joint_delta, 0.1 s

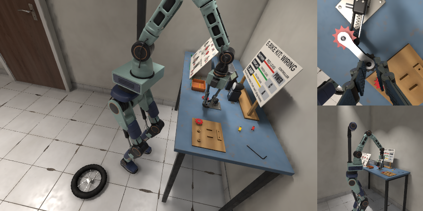R joints -17 23 -9 117 5 40 102, 448 66 106, 0 0 -100, 99 -12 0, 20. Torso joints 380. Base. Camera 494 -709 662, -31 68 -66, 86 50 11

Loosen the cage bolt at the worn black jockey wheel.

R441508430499545504753500 B500500500
